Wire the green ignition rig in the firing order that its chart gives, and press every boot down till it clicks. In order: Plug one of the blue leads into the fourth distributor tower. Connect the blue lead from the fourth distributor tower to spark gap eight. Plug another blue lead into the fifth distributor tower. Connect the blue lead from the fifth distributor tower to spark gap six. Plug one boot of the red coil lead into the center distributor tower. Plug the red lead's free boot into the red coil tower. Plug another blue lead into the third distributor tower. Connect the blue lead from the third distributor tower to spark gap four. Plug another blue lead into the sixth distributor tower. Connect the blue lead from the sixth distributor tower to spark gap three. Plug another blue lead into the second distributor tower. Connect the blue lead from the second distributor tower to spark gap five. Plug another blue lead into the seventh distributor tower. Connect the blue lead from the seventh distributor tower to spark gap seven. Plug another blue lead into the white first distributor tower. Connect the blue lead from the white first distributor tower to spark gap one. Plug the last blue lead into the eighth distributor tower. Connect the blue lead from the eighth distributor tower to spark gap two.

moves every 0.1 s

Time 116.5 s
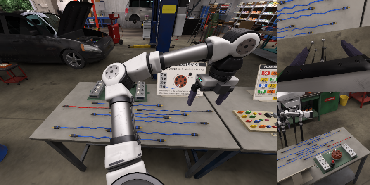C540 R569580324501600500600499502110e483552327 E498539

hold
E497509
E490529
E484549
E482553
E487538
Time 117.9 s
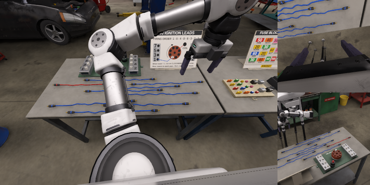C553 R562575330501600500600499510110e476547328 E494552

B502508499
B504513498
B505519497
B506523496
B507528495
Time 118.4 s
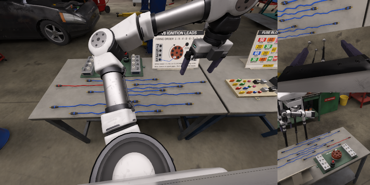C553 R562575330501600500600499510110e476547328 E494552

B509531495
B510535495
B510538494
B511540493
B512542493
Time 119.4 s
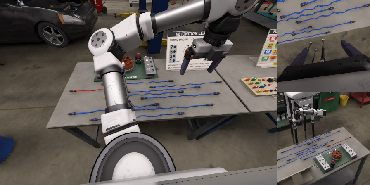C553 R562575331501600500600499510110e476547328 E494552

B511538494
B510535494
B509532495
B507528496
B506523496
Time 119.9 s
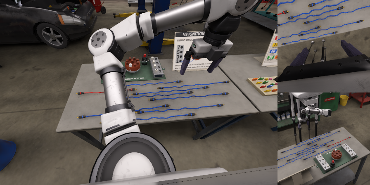C553 R562575330501600500600499510110e476547327 E494552

B505518497
B504514498
B502509498
hold
hold
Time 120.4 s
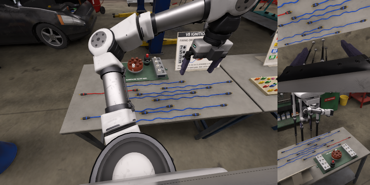C553 R562575330501600500600499510110e476547328 E494552

hold
hold
hold
hold
hold
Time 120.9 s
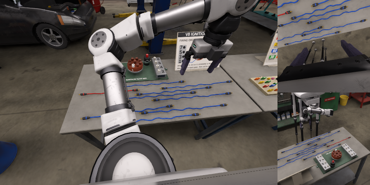C553 R562575330501600500600499510110e476547328 E494552

hold
R501500499
R503501497499500499500
R506503495497501497500e499500500
R509504493496501495500e498500499
R511504490495501494500e498500499
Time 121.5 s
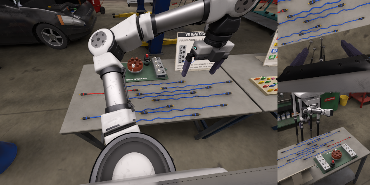C553 R563576329503600497600497509110e476547327 E494552

R514504486493501493500e498501500
R517504483491501492500e498501500
R520504480489501490500e498501500
R522502478488500488500e496501499
R524500476487499487500e496503500
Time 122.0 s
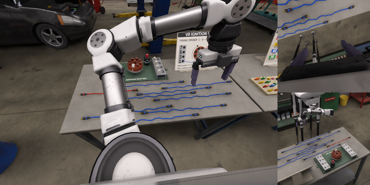C553 R572578320518597482598483509110e474547327 E494552

R527498474486498486500e497502500
R529494474484497485500e497501499
R530491474482496484500e496502499
R530487476481494484500e495504500
R531483479480491483500e495503500
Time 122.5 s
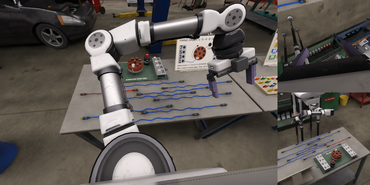C553 R589574305546577456589461524110e473548327 E494552

R532479484479489483500e494503499
R532476490478487483500e494503499
R531474498477484484500e494503499
R530473507476481485500e494503499
R528475517476478486500e493504499
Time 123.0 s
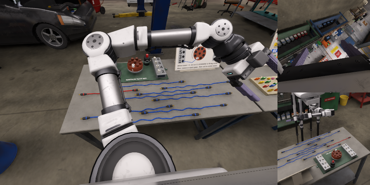C553 R604563301574543448567455558110e470549326 E494552

R525479528476476487500e493504499
R521484538476473489500e493504499
R516492547476471492500e493504499
R510501555477469495500e493504499
R503511560477467497500e494505499
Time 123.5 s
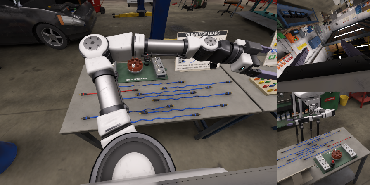C553 R615555320597510479522480595110e467550326 E494552

R495517560476466499500e494503498
R490519555474467501500e497501499
R489512544471469501500e502498500
R492505528468472500500e507497502
R494503515465475499500e511496503
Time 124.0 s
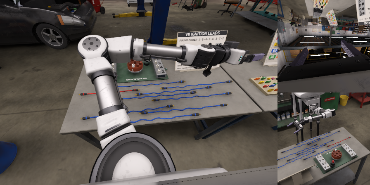C553 R612562348592515536461533586110e467550326 E494552

R491514513462475501500e513494503
R481535521460470504500
R468557532459463508500
R453572537461458512500e514491501
R440575533465455514500e513490500
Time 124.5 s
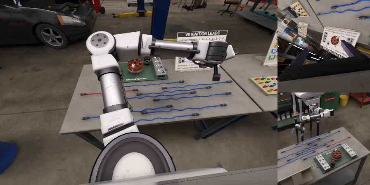C553 R598584361558557558425565510110e473548327 E494552

R431569524470454516500e512491500
R428558514474455517500e512492500
R428546504479456517500e512492500
R431535496483459518500e511493500
R436524490486462518500e511494500
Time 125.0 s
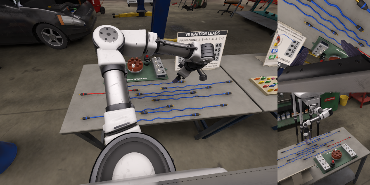C553 R561613367490589544440530426110e479544327 E494552

R442515486489465518500e510495500
R448507485492468517500e509495500
R456501484494472517500e508496500
R463497484495476516500e507497500
R469494486496479514500e506497500
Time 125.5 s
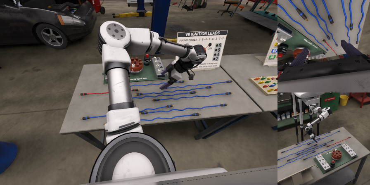C553 R535616359447584512485505401110e482542327 E494552

R475492488496483512500e505497500
R480493489497486510500e504498500
R485494491498489509500
R490495494499492507500
R494496497499496504500
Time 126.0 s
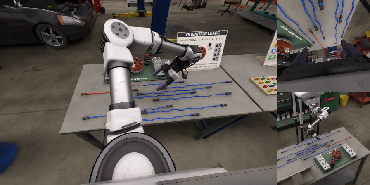C553 R525613354432573494509500400110e484541327 E494552

R497498499
R499500499500499500500
hold
R500500500
R500500501500500500460
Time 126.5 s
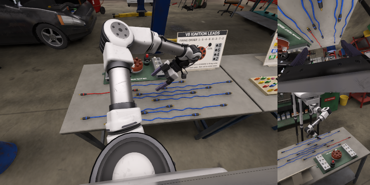C553 R524612353431572492511500401110e484541327 E494552

R498503501500500500460
R495509500500500500460
R491517500500500500460
R486526501500500500460e493510503
R482532501500501500470e491512503
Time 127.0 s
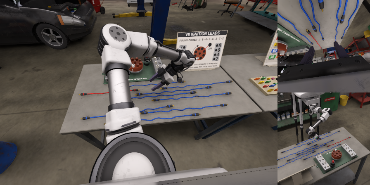C553 R520619354431572492511500401065e482544328 E494552

R480536501e489516504
R481536501500500500500e489517504
R482534501e491517504
R485527501e491513502
R489519501e493509501
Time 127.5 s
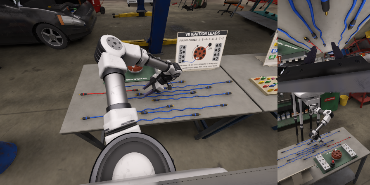C553 R510637354431572492511500401050e477552330 E494552

R495510500
R498504500
R500501500
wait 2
R502498499
R504496497
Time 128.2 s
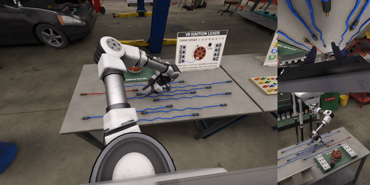C553 R509640354431572493511500401050e476553330 E494552

R507495490500500501500
R509495482500500501480
R511496474
R510498466500500501500e506495500
R508500462499500502507e506495500
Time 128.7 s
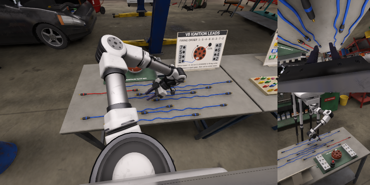C553 R514638343430571493510501401030e478552330 E494552

R507502462e506499501
R505505467500500501500e505502502
R503507472500500501500e505505503
R501508480e503507503
R499508488e502506502
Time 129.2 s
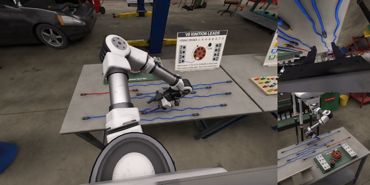C553 R516640328429570493510501400050e480553331 E494552

R499506495499500500500e501503501
hold
R500500500
hold
R500500500500500500471
R497503499
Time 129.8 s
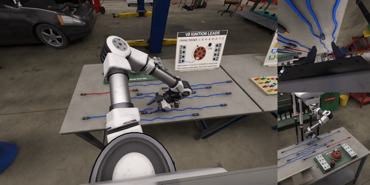C553 R516642326429570493510500400050e481554331 E494552

R493508498500500499500
R488513498
R486517498501499498500
R488519498
R492518498500500499500
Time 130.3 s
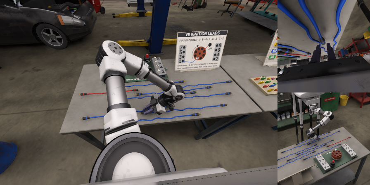C553 R510649325430571493511500401021e476557331 E494552

R496514499
R499510500
R499506500
R499504500500500500479
hold
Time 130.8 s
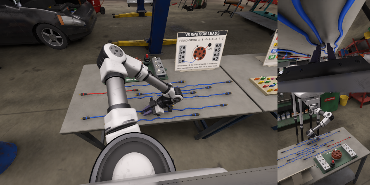C553 R509653325430571493510501401021e476560332 E494552

hold
R499503499
hold
hold
R499498499e501496499
R499492500e499490497
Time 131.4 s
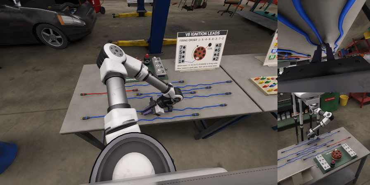C553 R509653325430571493510501401015e476560332 E494552

R499482503503498498500
R499475508506495496500
R497472518510491493500
R495473528513488490500e466481481
R492475540516485487500e458490478
